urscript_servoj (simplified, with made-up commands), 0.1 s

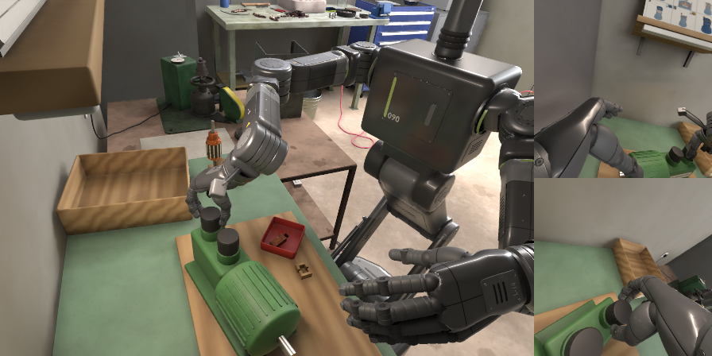R joints 91 5 -91 58 57 -106 114, 603 -88 181, 1 0 -100, 42 -91 0, 45, tips 14 16 124, 24 76 126, 6 77 126, -10 43 56, -22 42 51. L joints 47 29 8 96 65 -84 33, 566 267 349, 20 -79 -58, -97 -11 -20, 96, tips 15 12 123, 21 -106 124, 4 -106 125, -13 -107 122, -28 -104 102. Torso joints 319. Base. Camera 832 371 670, -51 -62 -60, -80 60 6
right: servoj([1.5965, 0.0874, -1.5831, 1.0155, 0.9900, -1.8488, 1.9852])
right: rq_move(134)
right: set_thumb([0.014, 0.016, 0.124])
right: set_index([0.024, 0.076, 0.126])
right: set_middle([0.006, 0.077, 0.126])
right: set_ring([-0.010, 0.043, 0.056])
right: set_little([-0.022, 0.042, 0.051])
left: servoj([0.8286, 0.5061, 0.1411, 1.6688, 1.1364, -1.4641, 0.5781])
left: rq_move(0)
left: set_thumb([0.015, 0.012, 0.123])
left: set_index([0.021, -0.106, 0.124])
left: set_middle([0.004, -0.106, 0.125])
left: set_ring([-0.013, -0.107, 0.122])
left: set_little([-0.028, -0.104, 0.102])
set_torso([0.319])
set_base([0.000, 0.000, 0.0000])

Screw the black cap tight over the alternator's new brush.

right: servoj([1.6168, 0.2665, -1.6103, 1.3106, 0.9559, -1.6193, 1.6746])
right: rq_move(126)
right: set_thumb([0.015, 0.014, 0.124])
right: set_index([0.024, 0.078, 0.126])
right: set_middle([0.006, 0.079, 0.125])
right: set_ring([-0.010, 0.042, 0.060])
right: set_little([-0.022, 0.040, 0.055])
left: servoj([0.8312, 0.5070, 0.1407, 1.6678, 1.1366, -1.4654, 0.5791])
set_base([0.000, 0.000, -0.0003])
